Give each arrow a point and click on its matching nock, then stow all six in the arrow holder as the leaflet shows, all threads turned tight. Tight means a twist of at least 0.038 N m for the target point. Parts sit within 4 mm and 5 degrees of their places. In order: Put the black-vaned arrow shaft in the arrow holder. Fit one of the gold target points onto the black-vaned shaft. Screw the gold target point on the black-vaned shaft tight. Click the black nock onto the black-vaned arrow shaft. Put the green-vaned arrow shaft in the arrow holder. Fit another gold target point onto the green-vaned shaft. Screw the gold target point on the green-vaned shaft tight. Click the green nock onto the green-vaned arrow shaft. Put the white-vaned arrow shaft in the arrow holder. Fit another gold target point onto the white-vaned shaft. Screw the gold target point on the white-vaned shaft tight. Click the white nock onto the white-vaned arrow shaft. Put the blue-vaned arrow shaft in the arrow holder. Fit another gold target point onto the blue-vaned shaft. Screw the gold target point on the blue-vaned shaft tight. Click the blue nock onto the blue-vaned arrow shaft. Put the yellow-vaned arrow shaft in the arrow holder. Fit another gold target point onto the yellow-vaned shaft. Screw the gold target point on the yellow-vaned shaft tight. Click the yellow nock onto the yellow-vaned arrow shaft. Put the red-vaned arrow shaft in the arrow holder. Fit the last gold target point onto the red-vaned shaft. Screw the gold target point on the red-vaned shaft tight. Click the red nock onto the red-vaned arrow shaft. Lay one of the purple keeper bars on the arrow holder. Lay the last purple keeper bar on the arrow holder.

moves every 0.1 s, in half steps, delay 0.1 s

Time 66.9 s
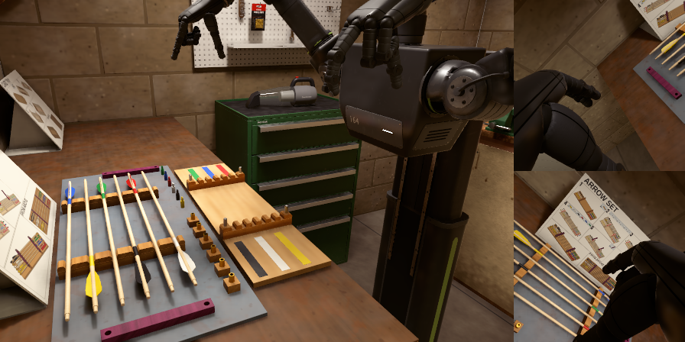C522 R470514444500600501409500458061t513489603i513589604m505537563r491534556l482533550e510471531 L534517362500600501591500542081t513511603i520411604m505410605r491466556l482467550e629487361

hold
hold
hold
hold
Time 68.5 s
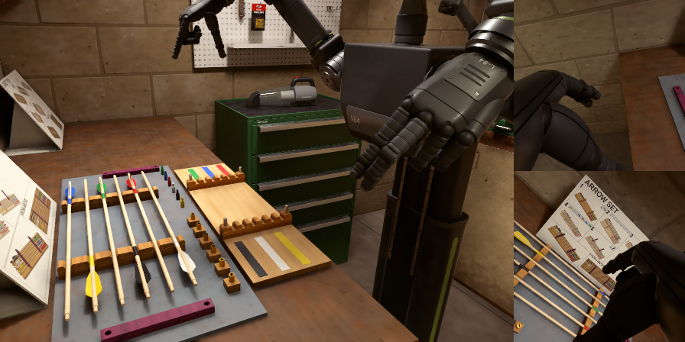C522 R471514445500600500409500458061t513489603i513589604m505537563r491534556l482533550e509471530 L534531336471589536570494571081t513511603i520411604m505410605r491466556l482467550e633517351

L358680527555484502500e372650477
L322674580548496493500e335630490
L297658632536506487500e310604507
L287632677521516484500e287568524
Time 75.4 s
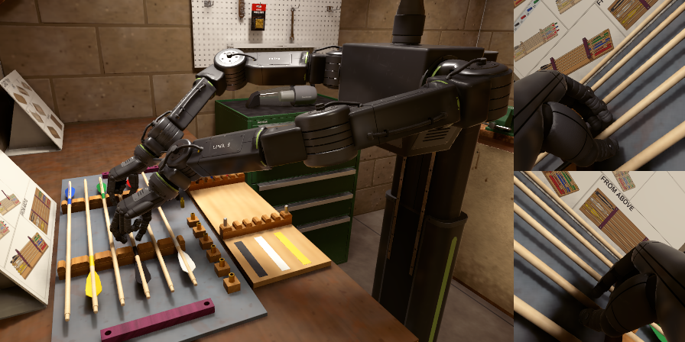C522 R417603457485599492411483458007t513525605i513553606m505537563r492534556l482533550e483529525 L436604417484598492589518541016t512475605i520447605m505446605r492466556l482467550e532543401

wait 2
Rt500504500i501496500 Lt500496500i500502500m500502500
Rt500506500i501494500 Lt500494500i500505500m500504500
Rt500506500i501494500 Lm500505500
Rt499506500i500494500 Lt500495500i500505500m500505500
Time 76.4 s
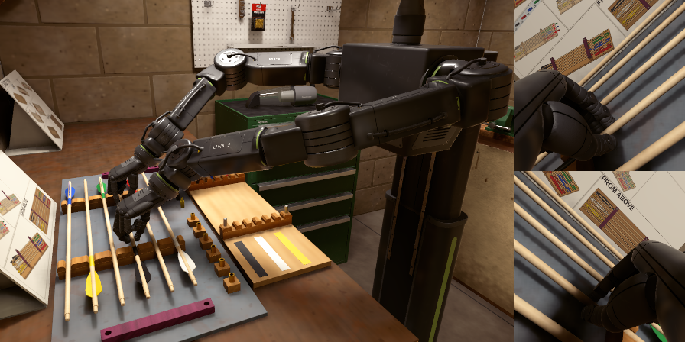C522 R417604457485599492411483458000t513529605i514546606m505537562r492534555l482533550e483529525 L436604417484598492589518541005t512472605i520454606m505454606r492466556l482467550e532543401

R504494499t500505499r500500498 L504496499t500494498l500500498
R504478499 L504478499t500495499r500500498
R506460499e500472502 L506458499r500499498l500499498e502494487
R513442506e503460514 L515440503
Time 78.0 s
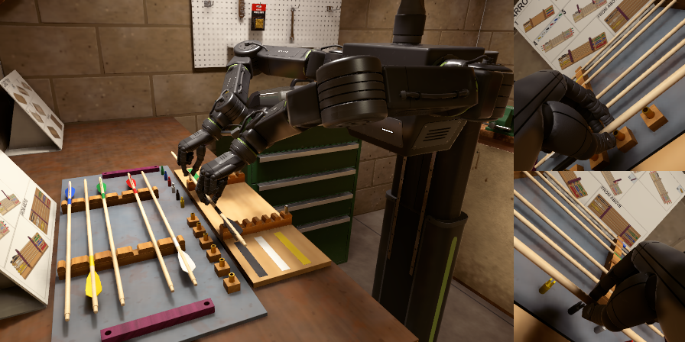C522 R458592477484598492411482459000t513530605i514547606m505537560r492534553l483533548e496524559 L477592436483598493589519541005t512469605i520452605m505452605r492465552l482466547e536523385

Le490486524
R513508502
hold
hold
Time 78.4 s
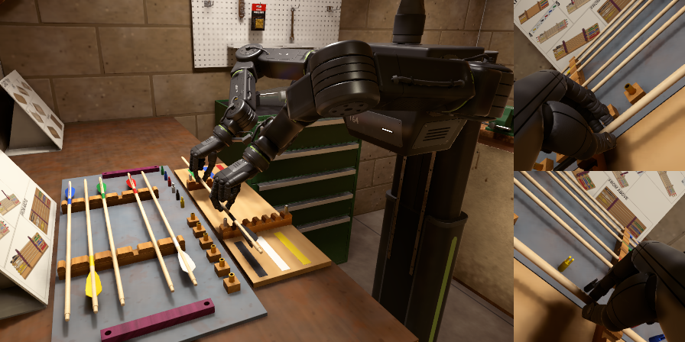C522 R464596479484598492411483458000t513530605i514547606m505537560r492534553l483533548e497527562 L483596438484598492589518541005t512469605i520452605m505452605r492465552l482466547e534519390

hold
hold
hold
R502500502
hold
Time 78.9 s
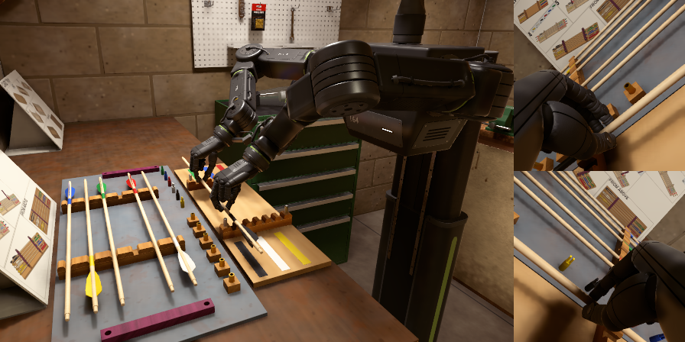C522 R464596479485598492411483458000t513530605i514547606m505537560r492534553l483533548e498527562 L483597439484598492589518541005t512469605i520452605m505452605r492465552l482466547e534519390

R502500502
hold
hold
R502512500 L504512499
R504524499 L504524501500498500500
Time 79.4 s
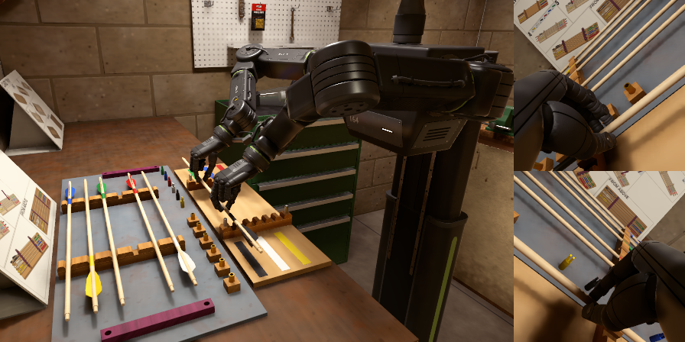C522 R464597479485599492411483458000t513530605i514547606m505537560r492534553l483533548e498527562 L483597439484598492589518541005t513469605i520452605m505452605r492465552l482466547e534519390

R504532499 L504532501
R504528499 L504530499
R504520499 L504520499
L504510499
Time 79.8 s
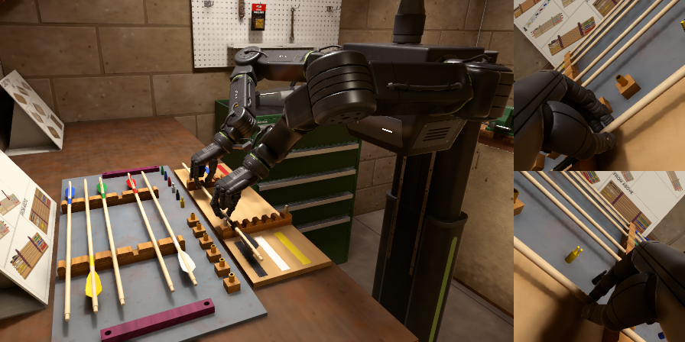C522 R464601480485599492411483458000t513530605i514547606m505537560r492534553l483533548e497529561 L483601439484598492589517542005t513469605i520452605m505452605r492465552l482466547e533523391

hold
hold
hold
Rt500502499i500498499 Lt500498500i500501500m500501500
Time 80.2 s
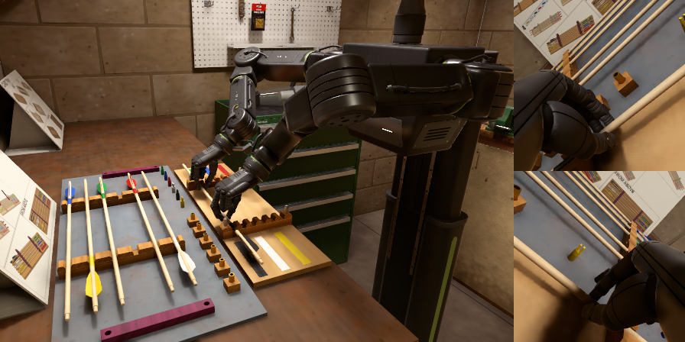C522 R464602480485599492411483458000t513531605i514547606m505537560r492534553l483533548e497530561 L483603439484598492589518542005t513469605i520452605m505452605r492465552l482466547e533524391

Rt500499500i500499500 Lt500501500i500501500m500501500
Ri500501500 Li500499500m500499500
Rt500498500i500502500 Lt500502500i500498500m500498500
Rt500498500i500503500 Lt500502500i500497500m500497500
Rt500497500i500503500 Lt500503500i500497500m500497500
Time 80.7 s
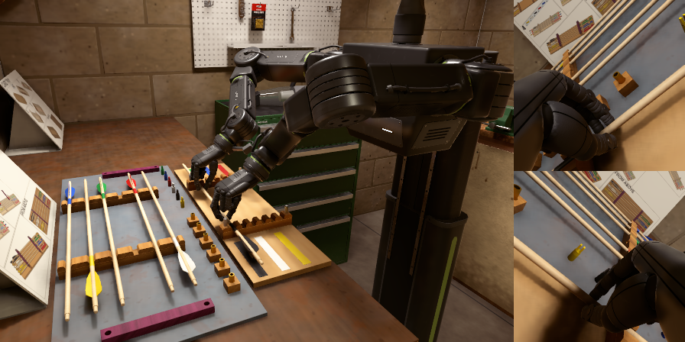C522 R464602480485599492411483458001t513529605i514549606m505537560r492534553l483533548e497530561 L483603439484598492589517542008t512471605i520451606m506451605r492465552l482466547e533524391

Rm500500501r500500501l500500501 Lm500499500r500500501l500500501
Rt500499500 Lr500500502
Ri499501500m500500502r500500502 Lr500501502
Rl500500501 Lr500500502l500500501
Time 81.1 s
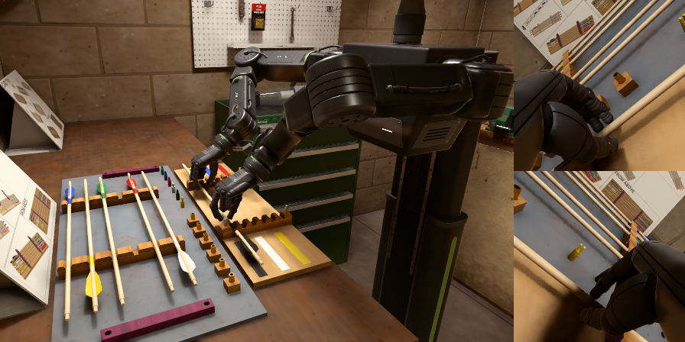C522 R464602480485599492411483458005t513527605i514551606m505537560r492534554l482533549e497530561 L483603439484598492589518542013t512474605i520448606m506448605r492465553l482466548e533524391

R502490500l500500501 L502494498r500500501e499490504
R502478500 L502484498r500500501
R501464496t500496500i500504500 L504474499
R502456491498500500500 L504466499l501501501
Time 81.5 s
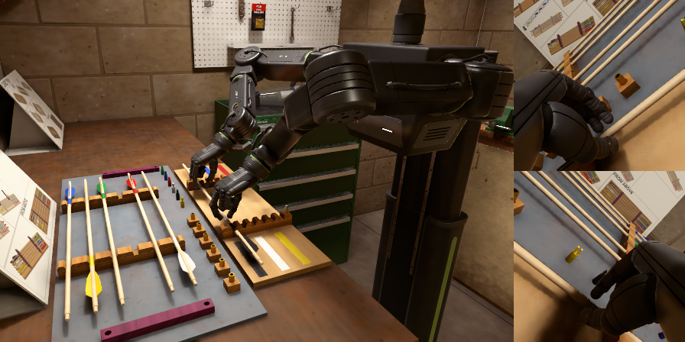C522 R464601480485598492411483458005t513527605i513552606m505537562r492534555l482533550e497529561 L483601439484598492589517542013t512474605i520448606m506449605r492466555l482466549e533523391

R503454483496500499500t500497500 L505460495502500500500t500493500i500506500m500505500
R501456475491502496500 L504456491
R501462471488504492500 L507456484504500497500t500493500i499507500m500506500
R501470473486504492500 L510460478503500493500t500494499i499507499m500506499
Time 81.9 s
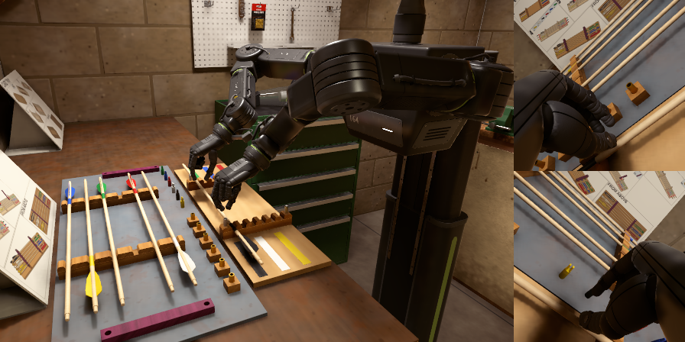C522 R464594477485598490410483459011t512523605i513556606m505537562r492534555l482533550e497527562 L483596438484599493589517542005t512469605i521452606m506452606r492466555l482467550e535519389

R501480475484504491500 L515470471504500489500i499503499m500502499
R501484475480504490500 L517484462506500487500t501492497i499505498m499503498r500500499l500500499e524478465
R501488473475506486500 L520498457509500482500t501489496i499505498m499504498r500500497l500500498
R501490473471506485500 L520508454510500480500t501495499i500502500m500502500
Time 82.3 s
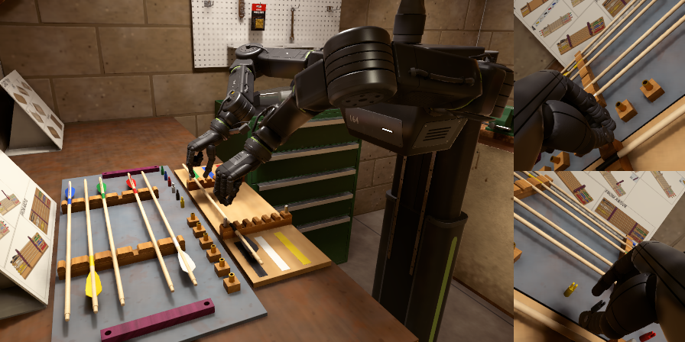C522 R464590472491598480408484463011t512523605i513556606m505537562r492534555l482533550e497526561 L486591433490599496590510543000t512464604i520457605m505456604r492466555l482467549e538514384

R501494471468508484500e500506500 L517510460509500482500i500502499l500500498
R500496469464508480500e498508502 L511508473r500500498
R500498469461510479500e502512500 Li499503499m500502499l500499499
R500500469459510477500e500516498 Lt500495498r500499498l500499499
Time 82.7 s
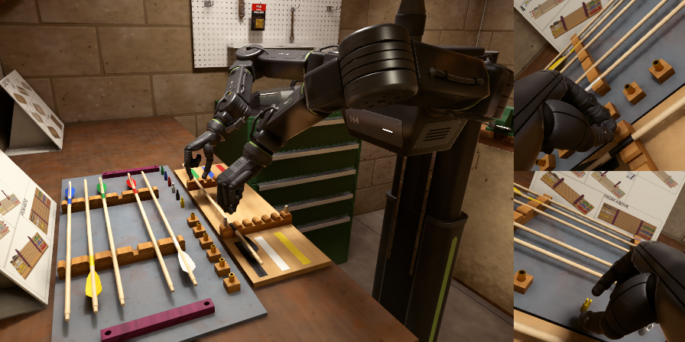C522 R464589467499594465406487469011t512523605i513556606m505537562r492534555l482533550e497527561 L488592428499600500590501543000t513463605i520457605m505456605r492466552l482467547e542514378

R501502471461510479500e500522498
R501504471464508480500
R503508471468508484500
R501508473473506487500
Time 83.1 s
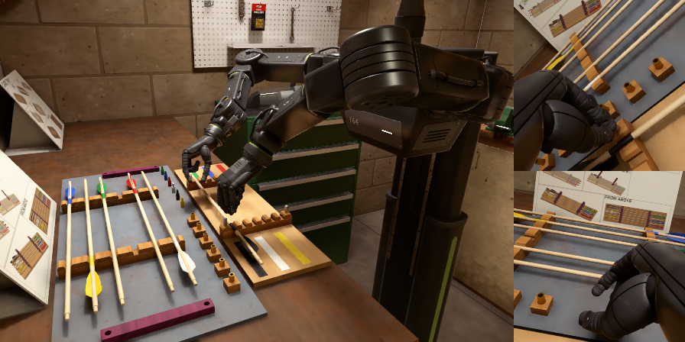C522 R464589461508581443403494477011t512523605i513556606m505537562r492534555l482533550e497530561 L488592427500600500590500543000t512463604i520457606m506456605r492465551l482466546e542514378

R503510475477506488500
R502512479482504491500
R504518477484504493500
R503530473487504494500
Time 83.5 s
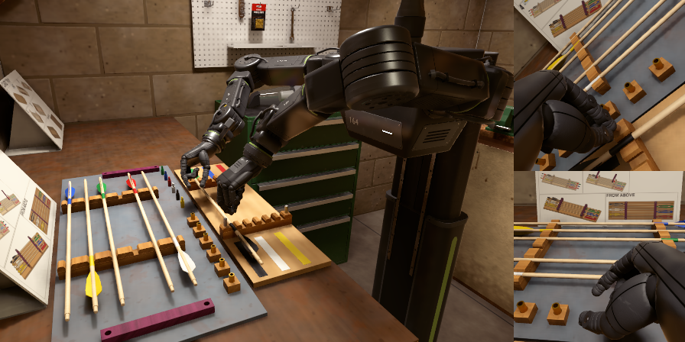C522 R464591457512573432402498481011t512523605i513556606m505537562r492534555l482533550e497535560 L488592427500600500590500543000t512463604i520457606m506456605r492465551l482466546e542514377

R503530473489502494500
hold
R502508491
hold
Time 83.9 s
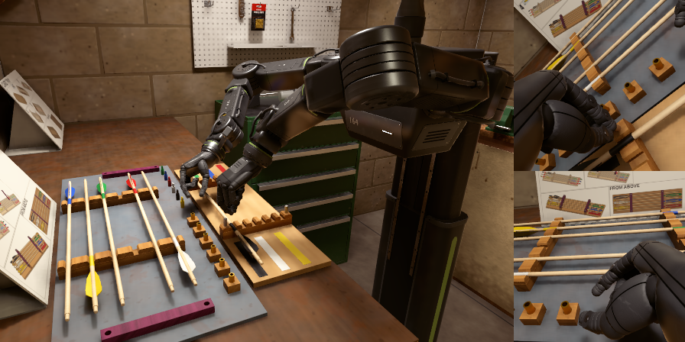C522 R464595453513568428402500482011t512523605i513556606m505537562r492534555l482533550e496540558 L488592427500600500590500543000t512463604i520457606m506456605r492465551l482466546e542514378

hold
R502512479500502502500
R501524461
R501532449
R501530453
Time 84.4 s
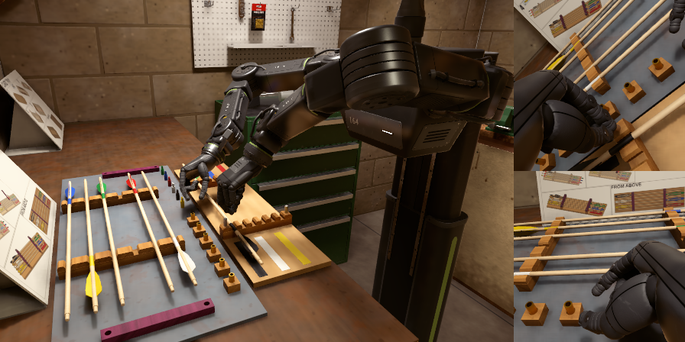C522 R464597450513568428402500482011t512523605i513556606m505537562r492534555l482533550e494542555 L488592427500600500590500543000t512463604i520457606m506456605r492465551l482466546e542514378

R503528461
R505524471e489516465
R506516480
hold
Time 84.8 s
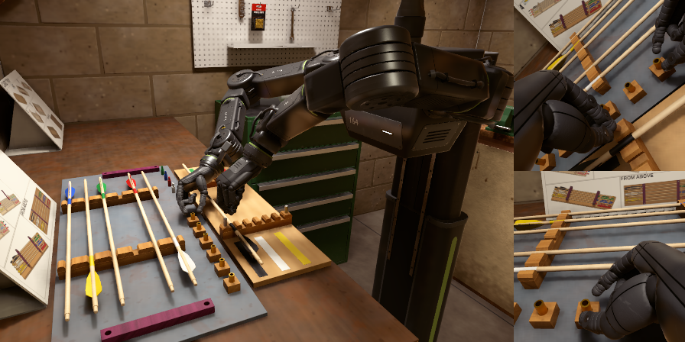C522 R463602444512568428402500483011t512523605i513556606m505537562r492534555l482533550e492546548 L488592427500600500590500543000t512463604i520457606m506456605r492465551l482466546e542514378

hold
hold
hold
Rt500506500i500494500
hold
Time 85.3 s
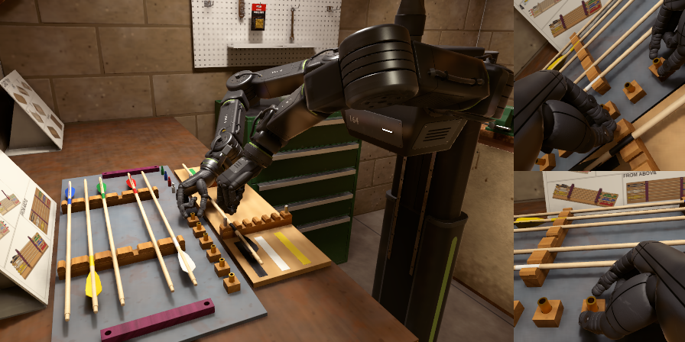C522 R464603442512568428401500483010t512523605i513556606m505537562r492534555l482533550e491547547 L488592427500600500590500543000t512463604i520457606m506456605r492465551l482466546e542514378

Rt500506500i500493500
Rt500505500i501493500
Rt500505500i501493500
Rt500503499i501495498
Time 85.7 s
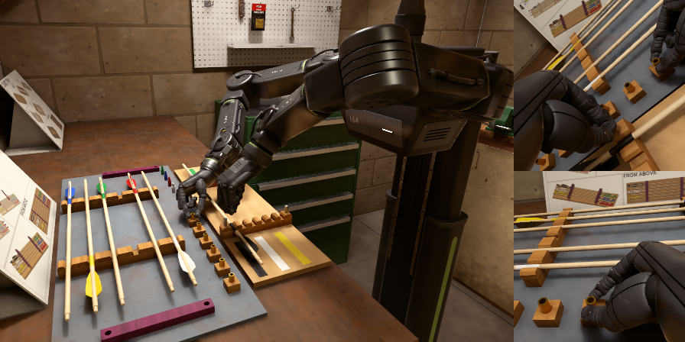C522 R464603442512568428401500483001t513529605i513549606m505537562r492534555l482533550e491547547 L488592427500600500590500543000t512463604i520457606m506456605r492465551l482466546e542514378

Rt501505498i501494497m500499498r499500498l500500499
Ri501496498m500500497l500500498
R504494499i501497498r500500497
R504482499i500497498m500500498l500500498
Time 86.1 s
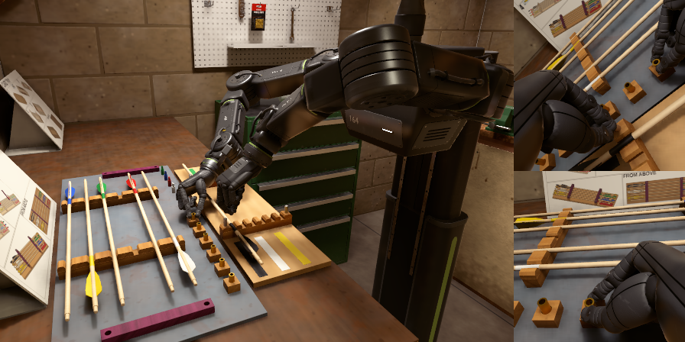C522 R464603442512568428401500483001t512528605i514546606m505537560r491534554l482533549e491547547 L488592427500600500590500543000t512463604i520457606m506456605r492465551l482466546e542514378

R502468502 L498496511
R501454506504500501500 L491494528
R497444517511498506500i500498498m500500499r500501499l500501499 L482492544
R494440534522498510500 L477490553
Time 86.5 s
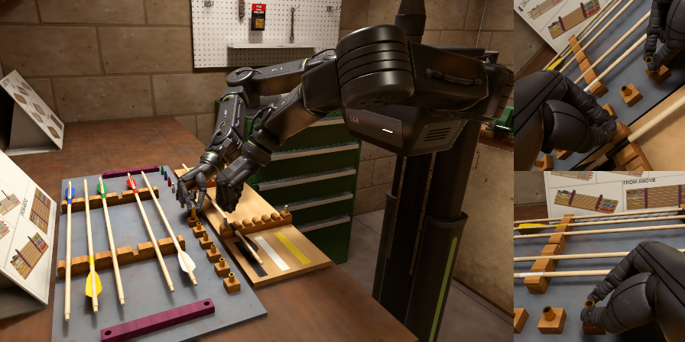C522 R464598442512569429401499483001t512527605i514545606m505537558r492534552l482533547e491544548 L487592430500600500590500543000t512463604i520457606m506456605r492465551l482466546e541514379

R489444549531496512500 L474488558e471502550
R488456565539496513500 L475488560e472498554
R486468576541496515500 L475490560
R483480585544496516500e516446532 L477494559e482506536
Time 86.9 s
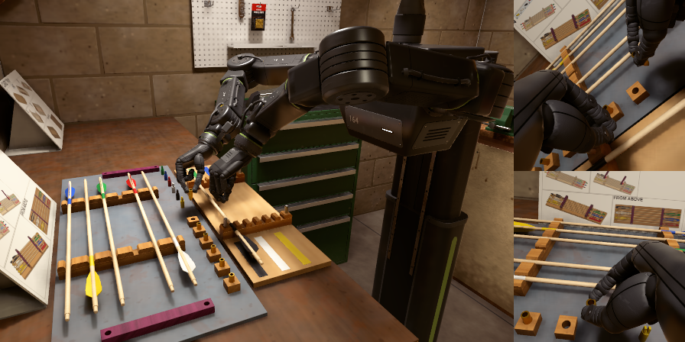C522 R461590451508581442402495481001t513529605i513548605m505537558r492535551l482534546e491533551 L482590439500600500590500543000t512463604i520457606m506456605r492465551l482466546e536514387

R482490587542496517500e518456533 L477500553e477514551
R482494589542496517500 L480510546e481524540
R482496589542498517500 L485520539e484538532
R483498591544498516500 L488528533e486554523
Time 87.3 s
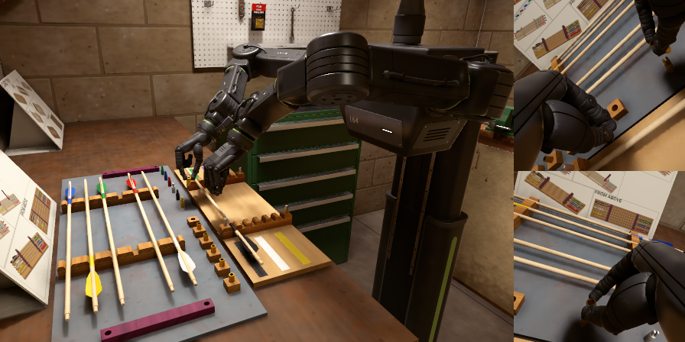C522 R458589467500593463403491477001t513529605i513548605m505537558r492535551l482534546e495526558 L478591448500600500590500543000t512463604i520457606m506456605r492465551l482466546e533516395

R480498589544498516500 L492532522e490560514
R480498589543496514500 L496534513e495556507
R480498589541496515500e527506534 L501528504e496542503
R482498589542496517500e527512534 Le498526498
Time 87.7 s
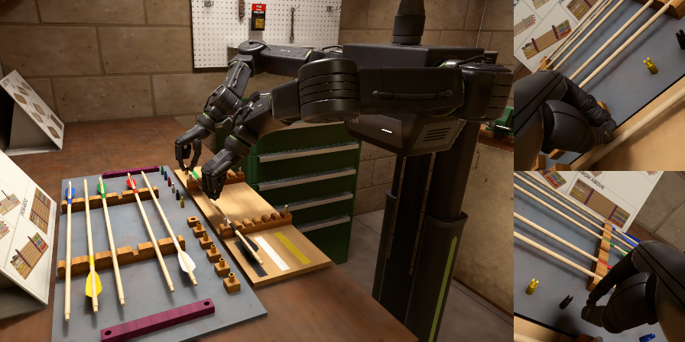C522 R454589481493598483404488474001t513529605i513548605m505537558r492535551l482534546e499523563 L476596452500600500590500543000t512463604i520457606m506456605r492465551l482466546e531525398

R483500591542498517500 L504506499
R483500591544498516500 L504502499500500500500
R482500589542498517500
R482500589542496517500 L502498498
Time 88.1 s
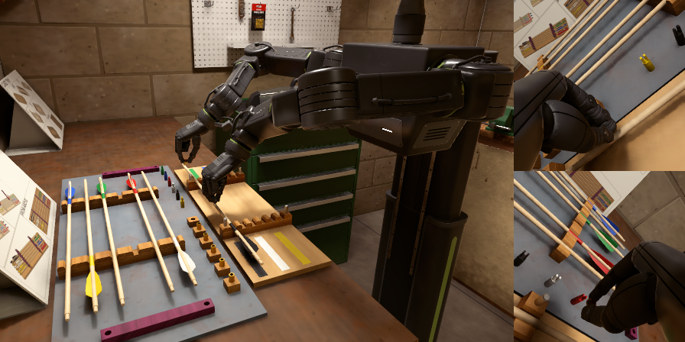C522 R450589499483598509406487468001t513529605i513548605m505537558r492535551l482534546e504525569 L477598452500600500590500543000t512463604i520457606m506456605r492465551l482466546e531528398

R482500589542496517500
R483500591544496516500
R481504591544498516500
R481510591544498516500
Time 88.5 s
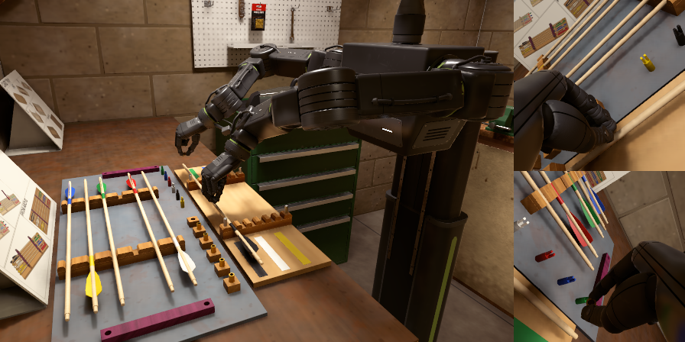C522 R446589515473591532408486463001t513529605i513548605m505537558r492535551l482534546e509526574 L476598452500600500590500543000t512463604i520457606m506456605r492465551l482466546e531528398

R483522585540498517500
R487538572535498514500e513520506
R490546547527498511500
R494550520
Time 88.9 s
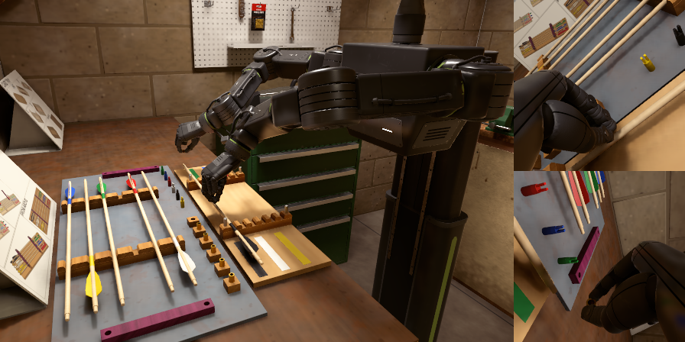C522 R443593529466579550410487459001t513529605i513548605m505537558r492535551l482534546e512529577 L476598452500600500590500543000t512463604i520457606m506456605r492465551l482466546e531528398

R496540501
R499524494502498502500
hold
hold
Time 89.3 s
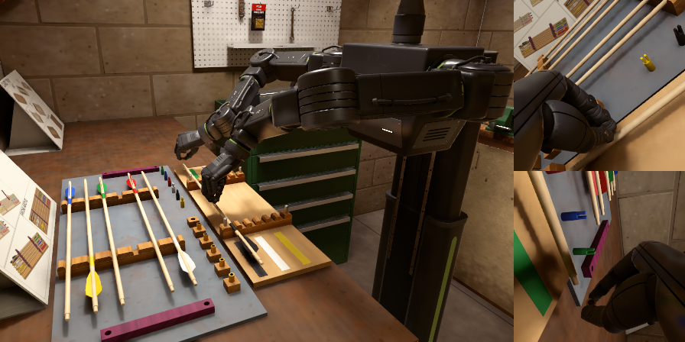C522 R442600530464576554410487457001t513529605i513548605m505537558r492535551l482534546e510531575 L476598452500600500590500543000t512463604i520457606m506456605r492465551l482466546e531528398

hold
hold
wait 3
R504496497 L502500498
hold
